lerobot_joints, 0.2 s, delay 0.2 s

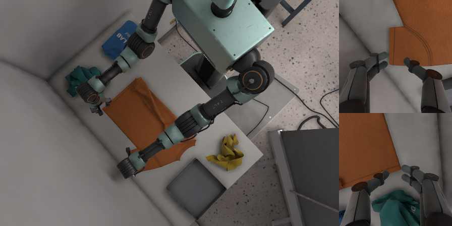R joints 36 -10 61 -1 -92 15, 621 -130 65, 7 13 -99, 98 -18 4, 26, tips 0 -23 146, 12 21 147, -12 21 147. L joints 48 -2 42 -2 -87 -25, 661 207 71, 3 1 -100, -89 45 -2, 34, tips 0 26 145, 12 -25 146, -12 -25 147. Torso joints 787. Base. Camera 443 212 1322, -7 -8 -99, -79 61 0
{"right_j1.pos": 35.5, "right_j2.pos": -9.7, "right_j3.pos": 60.8, "right_j4.pos": -1.1, "right_j5.pos": -91.5, "right_j6.pos": 15.1, "right_grip.pos": 21, "right_thumb_x.pos": 0.0, "right_thumb_y.pos": -22.5, "right_thumb_z.pos": 145.7, "right_index_x.pos": 11.5, "right_index_y.pos": 20.8, "right_index_z.pos": 146.7, "right_middle_x.pos": -11.5, "right_middle_y.pos": 20.9, "right_middle_z.pos": 146.9, "left_j1.pos": 47.8, "left_j2.pos": -2.5, "left_j3.pos": 41.7, "left_j4.pos": -1.7, "left_j5.pos": -87.3, "left_j6.pos": -25.1, "left_grip.pos": 27, "left_thumb_x.pos": 0.0, "left_thumb_y.pos": 26.2, "left_thumb_z.pos": 145.1, "left_index_x.pos": 11.5, "left_index_y.pos": -24.7, "left_index_z.pos": 146.3, "left_middle_x.pos": -11.5, "left_middle_y.pos": -25.0, "left_middle_z.pos": 146.8, "t1.pos": 786.5, "forward.pos": 0.0, "left.pos": 0.0, "turn_left.pos": 0.0}

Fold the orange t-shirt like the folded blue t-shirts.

{"right_j1.pos": 35.7, "right_j2.pos": -9.8, "right_j3.pos": 62.0, "right_j4.pos": -1.2, "right_j5.pos": -92.9, "right_j6.pos": 15.2, "right_grip.pos": 21, "right_thumb_x.pos": 0.0, "right_thumb_y.pos": -23.1, "right_thumb_z.pos": 145.9, "right_index_x.pos": 11.5, "right_index_y.pos": 20.5, "right_index_z.pos": 146.8, "right_middle_x.pos": -11.5, "right_middle_y.pos": 20.8, "right_middle_z.pos": 146.9, "left_j1.pos": 47.5, "left_j2.pos": -2.5, "left_j3.pos": 43.8, "left_j4.pos": -1.7, "left_j5.pos": -89.0, "left_j6.pos": -25.2, "left_grip.pos": 27, "left_thumb_x.pos": 0.0, "left_thumb_y.pos": 26.3, "left_thumb_z.pos": 145.0, "left_index_x.pos": 11.5, "left_index_y.pos": -25.0, "left_index_z.pos": 146.4, "left_middle_x.pos": -11.5, "left_middle_y.pos": -24.9, "left_middle_z.pos": 146.8, "t1.pos": 754.3, "forward.pos": 0.1, "left.pos": 0.1, "turn_left.pos": 0.0}
